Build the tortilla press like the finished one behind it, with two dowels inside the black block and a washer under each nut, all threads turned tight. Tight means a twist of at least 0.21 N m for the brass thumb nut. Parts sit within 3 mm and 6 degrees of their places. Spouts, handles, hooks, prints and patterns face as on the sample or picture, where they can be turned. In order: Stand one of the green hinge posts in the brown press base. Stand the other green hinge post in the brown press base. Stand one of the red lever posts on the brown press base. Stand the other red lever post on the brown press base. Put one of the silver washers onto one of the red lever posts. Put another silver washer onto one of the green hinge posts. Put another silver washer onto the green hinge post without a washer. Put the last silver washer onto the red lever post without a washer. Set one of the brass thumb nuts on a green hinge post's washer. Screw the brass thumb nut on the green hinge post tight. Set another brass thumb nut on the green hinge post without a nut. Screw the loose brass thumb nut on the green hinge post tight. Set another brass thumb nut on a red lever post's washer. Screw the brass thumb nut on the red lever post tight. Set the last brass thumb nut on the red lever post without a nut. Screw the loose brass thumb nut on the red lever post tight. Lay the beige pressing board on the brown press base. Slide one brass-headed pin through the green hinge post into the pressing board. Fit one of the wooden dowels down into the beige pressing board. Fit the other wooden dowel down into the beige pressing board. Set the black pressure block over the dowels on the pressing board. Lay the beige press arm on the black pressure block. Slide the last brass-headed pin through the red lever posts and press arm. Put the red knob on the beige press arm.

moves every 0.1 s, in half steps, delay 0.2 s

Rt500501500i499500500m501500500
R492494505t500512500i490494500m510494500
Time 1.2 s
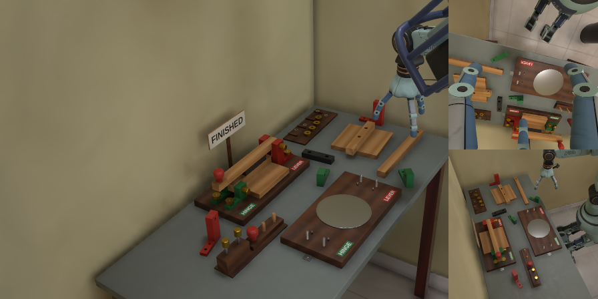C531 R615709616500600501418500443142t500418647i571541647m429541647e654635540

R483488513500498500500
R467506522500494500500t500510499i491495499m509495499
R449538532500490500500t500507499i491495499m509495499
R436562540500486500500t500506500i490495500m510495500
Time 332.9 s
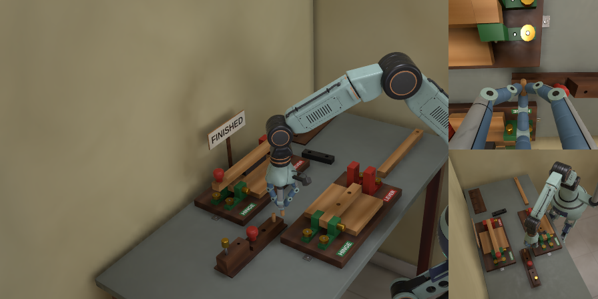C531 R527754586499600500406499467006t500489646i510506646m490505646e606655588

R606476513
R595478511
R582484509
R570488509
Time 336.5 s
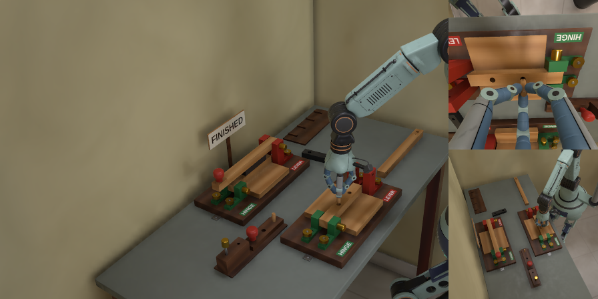C531 R564752591497600500406497467007t500489646i510506646m490505646e636639589

hold
hold
hold
R500504500499500502500
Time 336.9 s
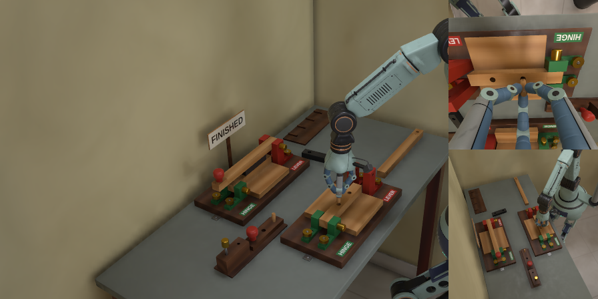C531 R563752591497600500406497467007t500489646i510506646m490505646e636639589

R501506503i487494493m513493492
R501506503499500502500
R500506500
R501508498
R500512500
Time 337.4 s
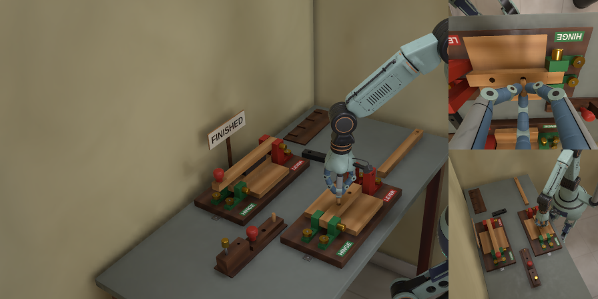C531 R563753591496600500406496467006t500489646i510506646m490506646e635639589

R500514500
R500512500
R500516500
R500518500
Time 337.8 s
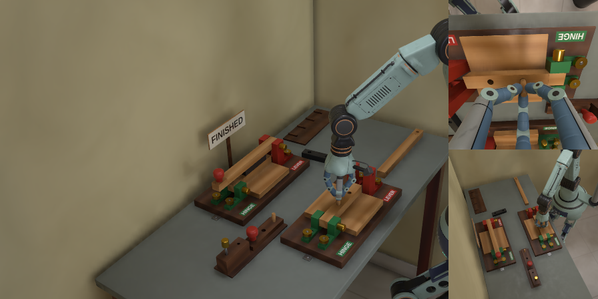C531 R563755591496600500406496467006t500490646i510506646m490506646e634640589

R500514500
hold
hold
Rt500507497i490495495m510495495
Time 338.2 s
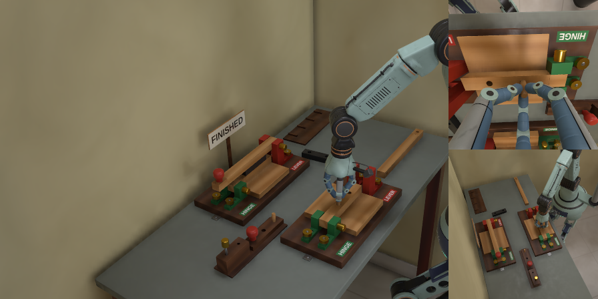C531 R563756591496600500406496467006t500490646i510506646m490506645e634640589

Rt500502499i496498499m503498499
R500510500t500499500i501500500m499500500
Rt500497500i503501500m498501500
Rt500495500i504502500m496502500
Rt500493500i505503500m495503500
Ri503502500
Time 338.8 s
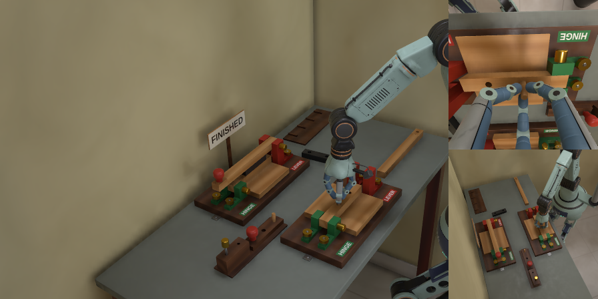C531 R563757591496600500406496467011t500487646i513507646m488507646e633640589

R500500500t500497501
R500498500
R500488500499500497500
R500476500
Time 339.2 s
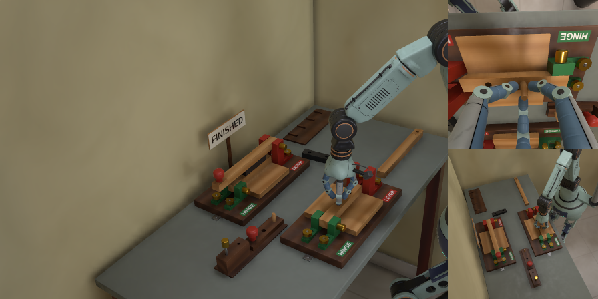C531 R563758591496600500406496467021t500481646i516509646m484509646e633640589

R498472499500500496500
R501476498
R500486500
hold
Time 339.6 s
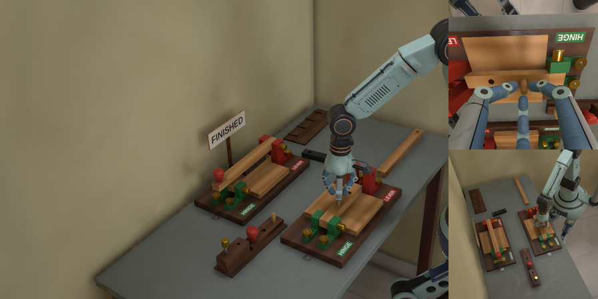C531 R564753591499600500406499467021t500481647i516509646m483509646e635639589

R500500500
hold
Rt500506500i496498500m503498501
hold
Rt500506500i496498500m504498500
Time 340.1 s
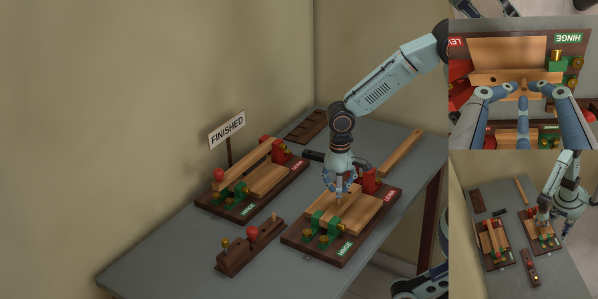C531 R564752591499600500406499467021t500481647i516509646m483509646e635639589

Rt500506500i496498500m505497500
Rt500505500i496498500m505497500
Rt500506500i496498500m505497500
Rt500505500i496497500m505497500
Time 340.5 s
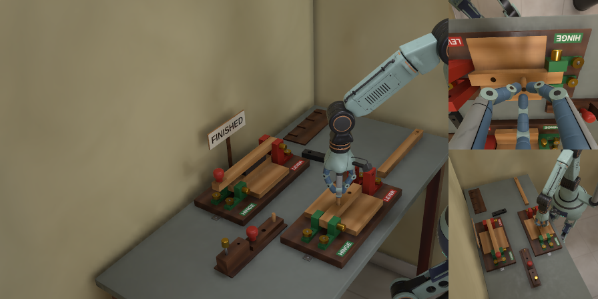C531 R564752591499600500406499467008t500490647i511506647m488507647e635639589

Ri496497500m505497500
Rt500502499i495497499m505497499
R500504500t500507496i493496496m508495495
R500510500i493496495m509495494
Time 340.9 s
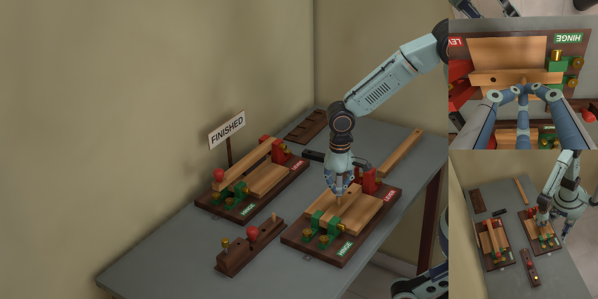C531 R564751591499600500406499467001t500493648i508505647m492504648e635639589

R500516500t500509496i491495495m510494494
R500522500t500509496i490494495m511494494
R501528498t500510495i489494494m512493493
R501532498t500511494i488493493m513492492
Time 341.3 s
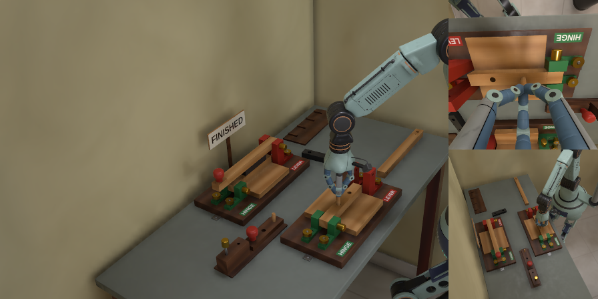C531 R563752591498600500406498467000t500494647i507504647m493504647e634640589

R502534501t500512494i487492492m514492491
R502534501i486492492m515491491
R500534500t500513493i485491490m516491490
R500534500t500514492i484490489m517490489
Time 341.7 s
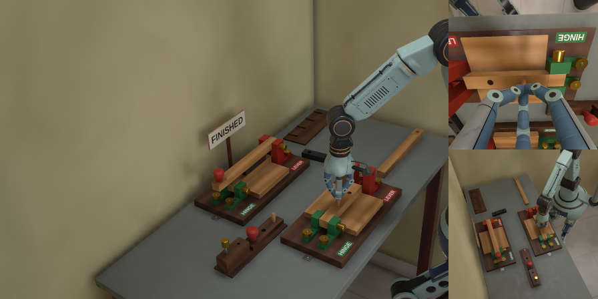C531 R563756591498600500406498467000t500495647i507504647m493504647e632640589

R500528500t500515492i483490489m518490488
R500524500t500515491i482490488m519489487
R500516500t500516491i481489488m520488487
R500508500t500517490i480488486m521488485
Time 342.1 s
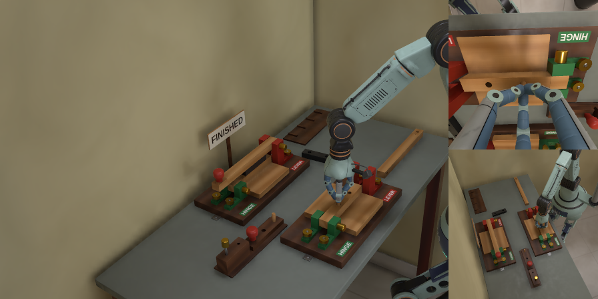C531 R563757591498600500406498467000t500495647i507504646m493504647e631641589

R500498500
R500488500t500518489i478487484m523487483
R501482498i480487485m521487484
R500482500t500517490i480487485m521486484
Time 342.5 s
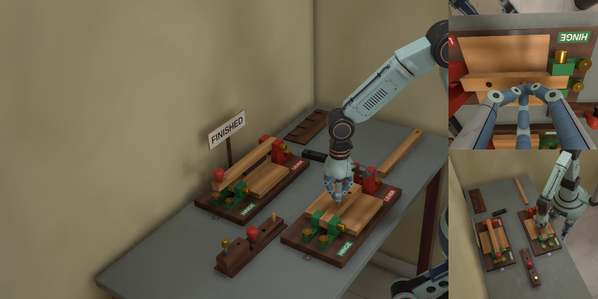C531 R563757591499600500406499467000t500496646i506505646m494505647e632640589

R500490500t500518489i479486484m522486483
R500496500t500519488i478486483m523485482
Ri477485482m524485481
Rt500520487i476485481m525484480
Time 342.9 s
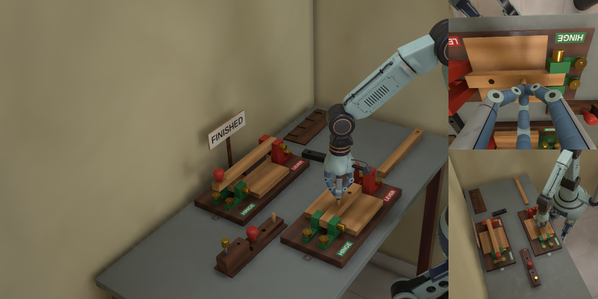C531 R564754591499600500406499467000t500496646i506505646m494505646e634640589

Rt500521486i475485480m525484479
Rt500519488i478486483m523485482
Rt500512493i485491490m516490489
Rt500505497i494496496m507495496
R497498501t500502498i498498498m503498498
R490484501t500497499i501501499m499501499
R476474501t500489500i508505500m492505500
R450486504t500484500i512507501m488507500
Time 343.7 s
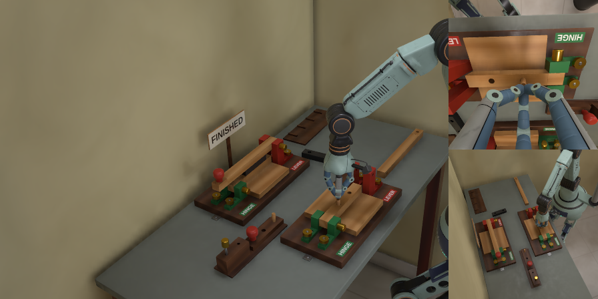C531 R562752591499600500406499467000t500494646i507505646m493505647e634640589

R425506507i511506501
R406520506501502498500
R399524507i502501500m497501500
R398522508m499500500
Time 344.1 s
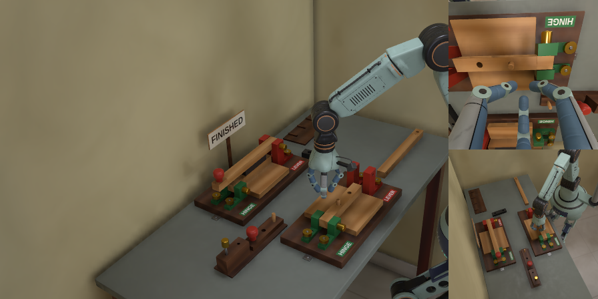C531 R547752592500600500405500467027t500478646i518512647m482511647e622645590

R402520509
R413520506t500501500i500499500
R423518506m501499500
R435520506
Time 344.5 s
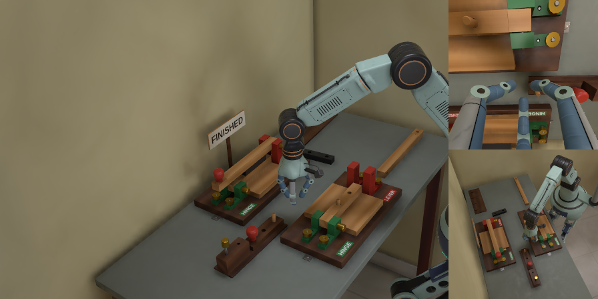C531 R526756594500600500405500468028t500478646i519512647m481512647e604657591

R450522504i499499500
R467526503
R483528501
R493518500
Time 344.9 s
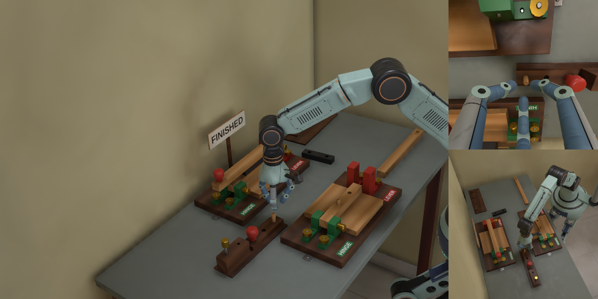C531 R514761594500600500405500468026t500479646i518511647m482511647e594666591

R498508499
R500502500
hold
hold
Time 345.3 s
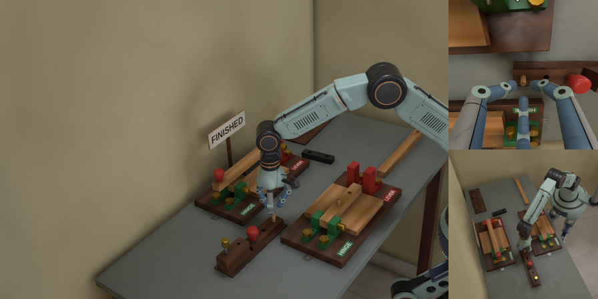C531 R513764594499600500405500468026t500479646i518510647m482511647e593667591

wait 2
R500512500
R502522501498500499500
R502526501
R500526500
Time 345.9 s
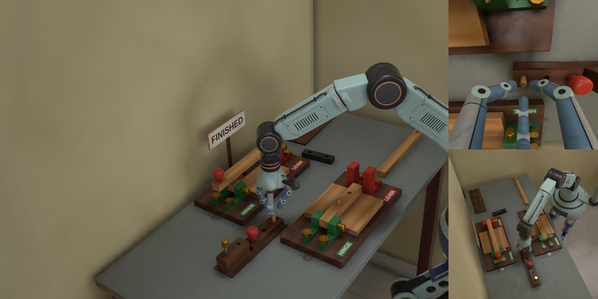C531 R513766594500600500405500468026t500479646i518510647m482511647e592668592

R500522500
R500516500
R500508500
hold
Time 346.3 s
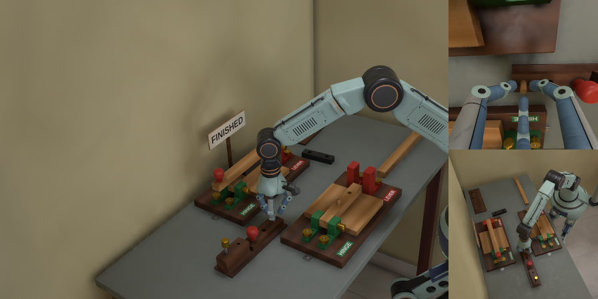C531 R513771594500600499405500468026t500479646i518510647m482511647e591670592

hold
Rt500504500i495497500m504497500
hold
Rt500504500i495497500m505497500
Rt500504500i495497500m505497500
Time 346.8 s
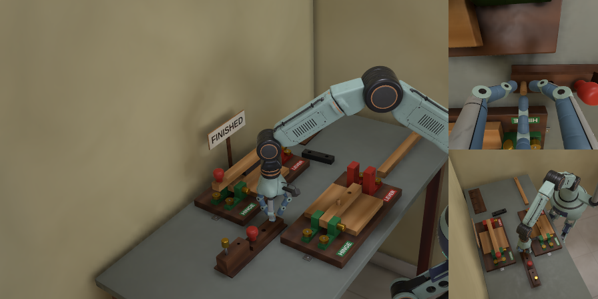C531 R513771594500600499405500468020t500482646i515509647m485509647e591670592

Rt500504500i495497500m505497500
Rt500504501i495497500m505497500
Rt500505500i495497499m505497499
Rt500502498i496498497m504498497
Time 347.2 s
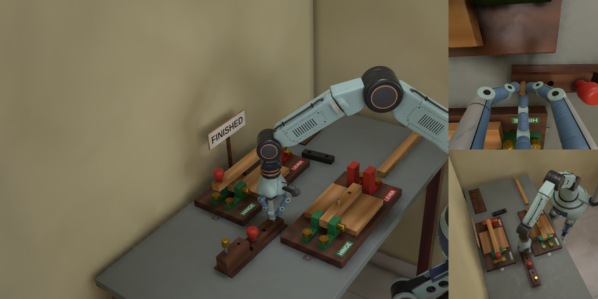C531 R513771594500600499405500468010t500486647i510506647m489506647e591670592

Rt500506496i491495494m509495494
Rt500510494i486492491m514492491
hold
R500494500
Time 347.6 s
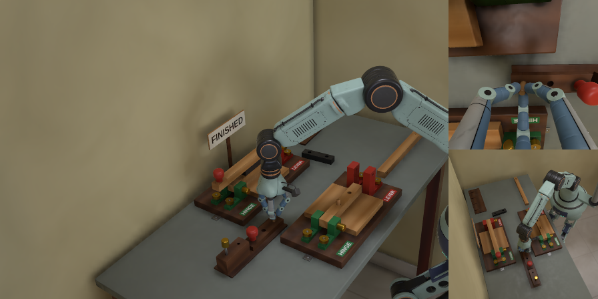C531 R513771594500600499405500468007t500487646i509505646m491505646e591670592

R500486500
R500478500
R504472500
R524466503
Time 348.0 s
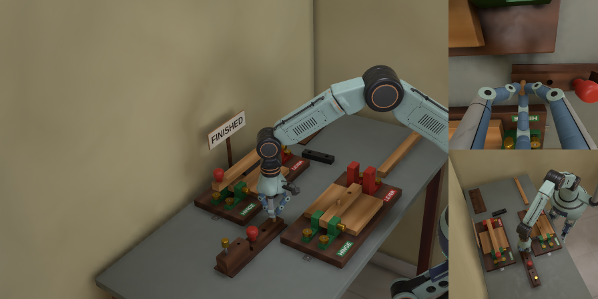C531 R513769594500600499405500468006t500487646i509505646m491505646e592669592

R550464508500498500500
R577462513
R598466517500500500500
R610466518
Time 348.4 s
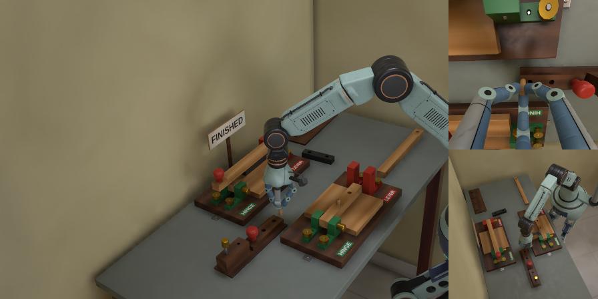C531 R524761596499600499406499467006t500487646i509505646m491505646e601659592

R612466517
R613466520
R611468519
R596472516
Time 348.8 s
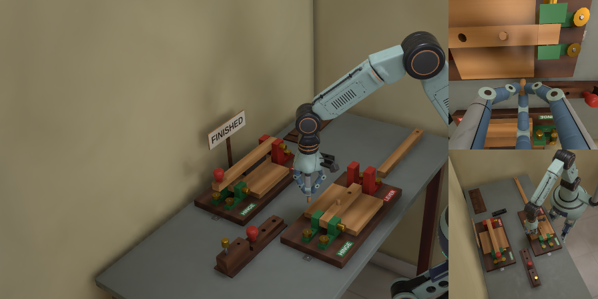C531 R548754601499600499406498467006t500487646i509505646m491505646e622645592

R584476513
R573480511t500510495m512492493
R563488509
R542506508
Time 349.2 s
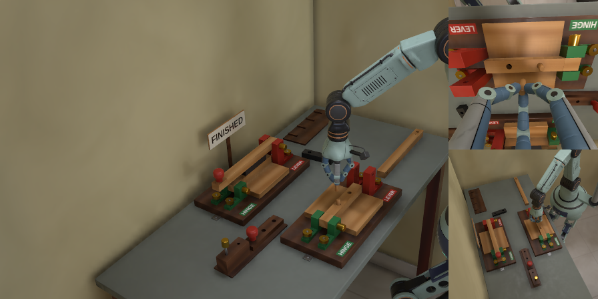C531 R568748604499600499406499467006t500487646i509505646m491505646e639638590

R523520505
R508518503
hold
R500502500
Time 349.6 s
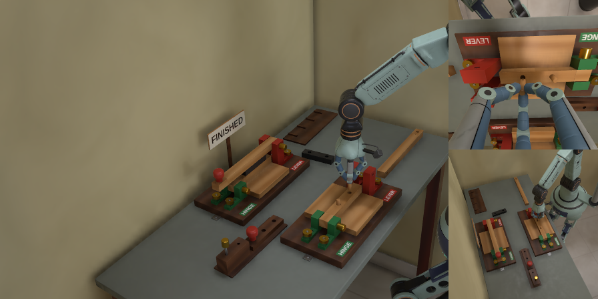C531 R574751605499600499406499467006t500487646i509505646m491505646e643637589

hold
hold
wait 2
R498504499504500498500
R495508497508500495500
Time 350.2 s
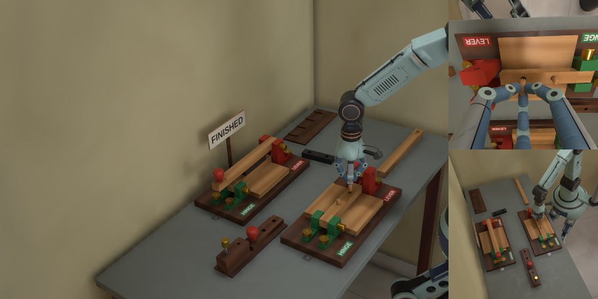C531 R574751605500600500406499467006t500487646i509505646m491505646e642637589

hold
R500506500
R502510501
R500512500
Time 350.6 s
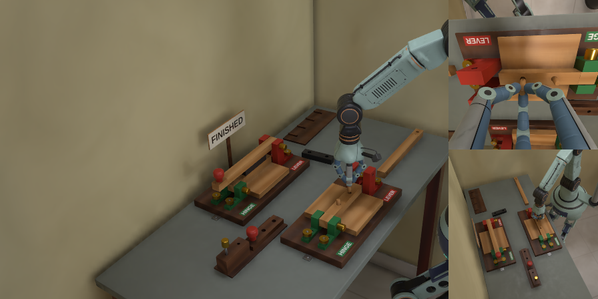C531 R574753605502600503406502467006t500487646i509505646m491505646e640638590

R500512500
R500514500
R500516500
R500516500
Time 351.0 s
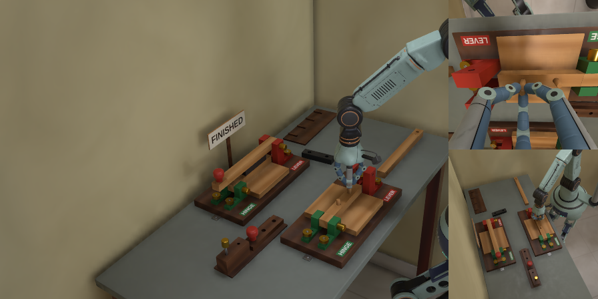C531 R574755605501600503406502467006t500487646i509505646m491505646e639638590

R500514500
hold
hold
R502510501t500508496i491494495m509493495
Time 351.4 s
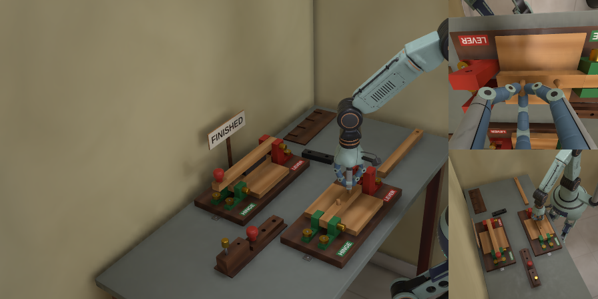C531 R574756605501600503406502467006t500487646i508505646m491505646e638638590

Rt500503499i497498499m503498499
Rt500499500i501500500m499501500
Rt500497500i503501500m497502500
Rt500495500i504502500m496502500
Rt500494500i507504500m494504500
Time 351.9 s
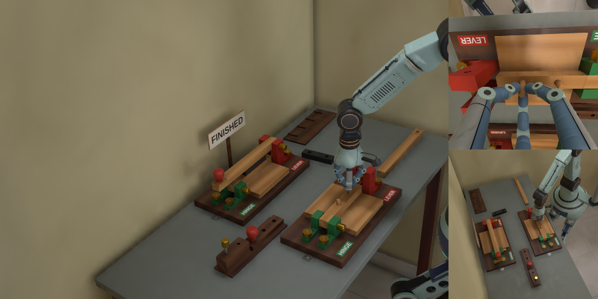C531 R574757605501600503406502467010t500485646i510506646m489506647e638639590

Rt500497500m495503500
Ri504502500m497502500
R500498500
R500490500499500502500
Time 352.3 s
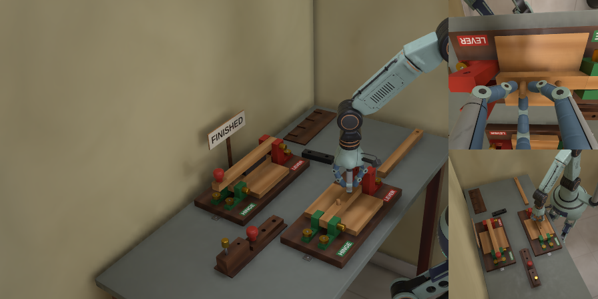C531 R574757605502600503406502467022t500480646i516509646m484509646e638639590

R502480501496500502500
R503476502495500504500
R502480501495500504500
R502488501
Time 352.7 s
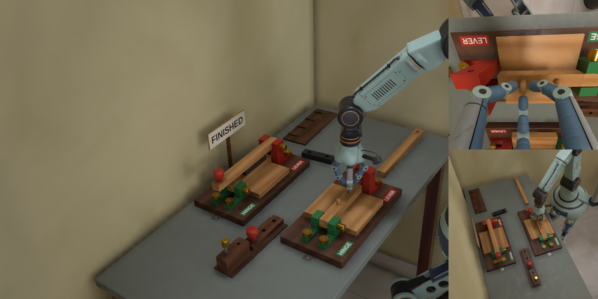C531 R574754605500600501406500467022t500480646i517510646m484510646e641638590

hold
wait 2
Rt500504500i496498500m504498500
hold
Ri496498500m504497500
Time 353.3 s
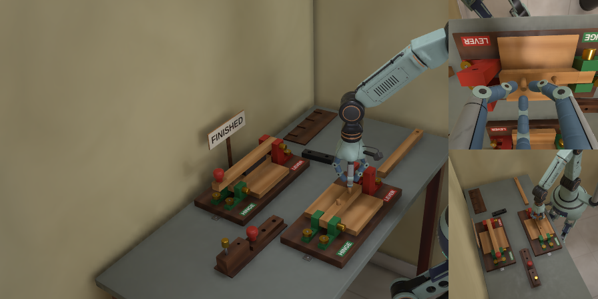C531 R574752605499600500406499467022t500481646i517510646m484510646e642637589

Rt500504501i496498500m504497500
Ri496498500m504497500
Rt500504500i496498500m505498500
Rt500506500i496497500m505498500
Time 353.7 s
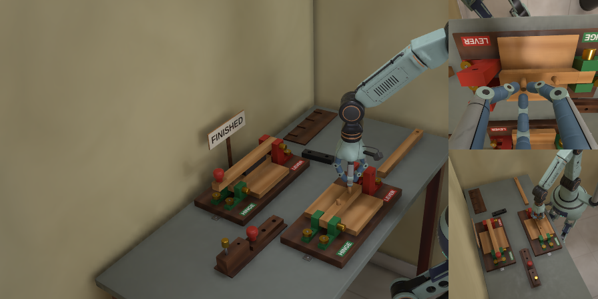C531 R574752605499600500406499467011t500486647i512507647m488506647e642637589

Ri496497500m505497500
Rt500505500i496497500m505497500
R500500500m502499499
R500502500t500508496i491495495m510494494
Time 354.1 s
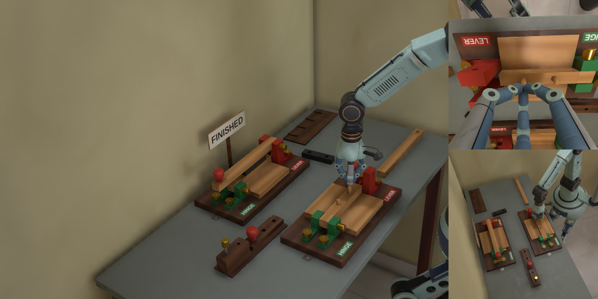C531 R574752605499600500406499467001t500491647i508504647m493504648e642637589

R500506500t500509496i489494494m512493493
R500512500t500509495i488494493m512493493
R500520500t500510495i488493492m513492492
R501526498i487493491m514492491
R501530498t500511494i486492491m515491491
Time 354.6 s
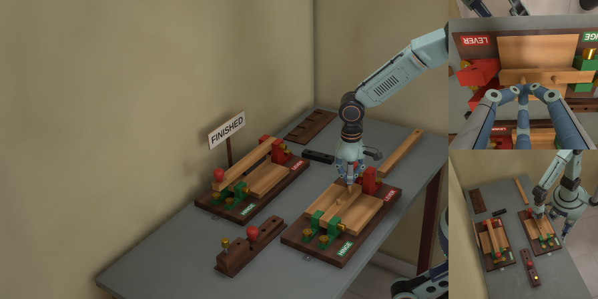C531 R574753605498600500406498467000t500493647i507503647m494503647e641638590

R503532499t500512494i484492491m516491490
R503530499t500513493i483491490m517490489
R500530500t500513492i482491488m518490488
R500530500t500514492i482490488m519489487
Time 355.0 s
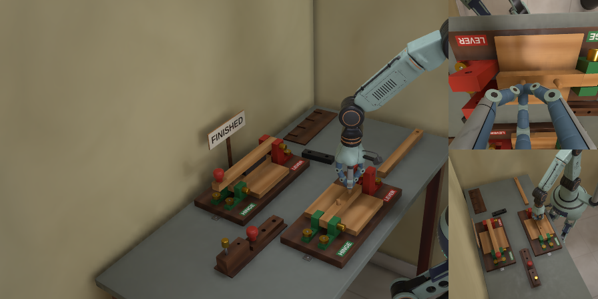C531 R574757605498600500406498467000t500494647i507503647m494503647e639638590

R502530501t500515491i481490486m520489486
Rt500516491i480489486m521489485
R502524501i479489485m522488484
R502514501t500517490i478488484m523487484
R502504501i477487484m524487483
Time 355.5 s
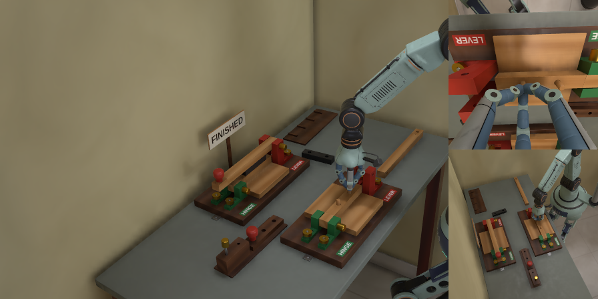C531 R574757605498600500406498467000t500494646i507503646m494503646e638638590

R502494501t500518489i476487482m525486482
R500486500t500519488i475486481m525485480
R500484500t500518489i477487483m523486482
R500486500t500519489i476487482m524485481
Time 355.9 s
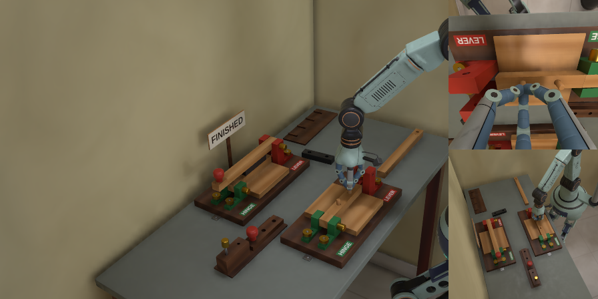C531 R574756605499600499406499467000t500494646i506503646m495503647e640638590

R500492500t500519488i475486481m525485480
Rt500520487i475486480m526484479
Rt500521486i474485478m527484477
Rt500522486i473485478
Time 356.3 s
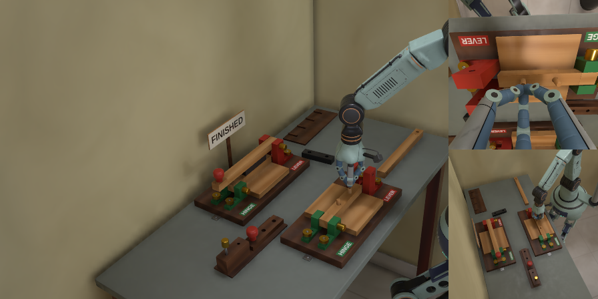C531 R574754605499600500406499467000t500494646i506503646m495504647e641638590

Rt500520487i475486480m525485479
Rt500513492i483491488m518490487
Rt500506496i491495494m510494494
Rt500501499i497499498m504498498
R500488500t500498499i499501499m501500498
R500466500t500486501i511507501m489507501
R498450515t500476501i523514501m477514501
R492442538500496500500t500473500i525515500m474516500
R487462565500490500500t500481499m481511499
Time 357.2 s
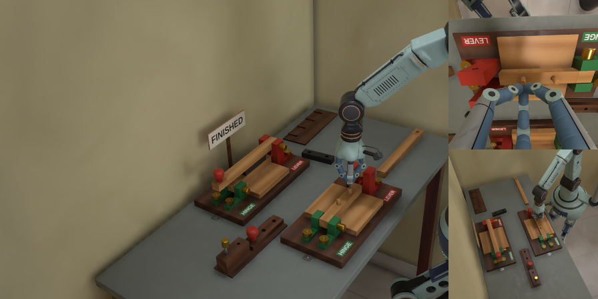C531 R574749606499600500406499467011t500485647i511507647m490507647e645637589

R484498592501484498500
R481524609501480498500
R479534615500474500500i501500500m499500500
R480536613502470501500
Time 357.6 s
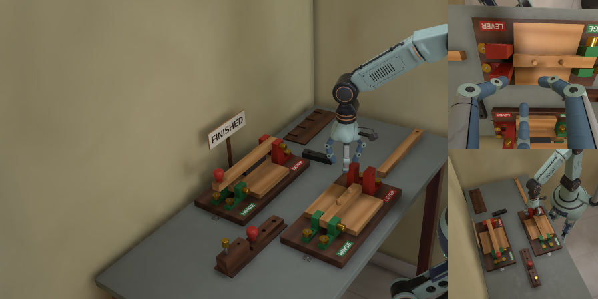C531 R571744622499600499409499458060t500462646i533519647m468520647e638639593

R482534614503468499500t500501500m500499500
R480534613503468499500
R479536612502468501500
R481534609502470501500
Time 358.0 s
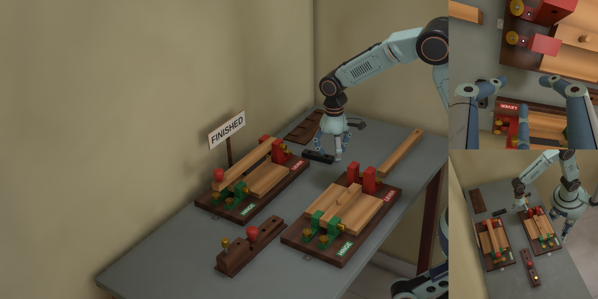C531 R567751647500600499421500439061t500462646i533519647m467520647e625645605

R483532605502472501500
R483532598503476502500
R484532589504482500500
R487536570503486499500
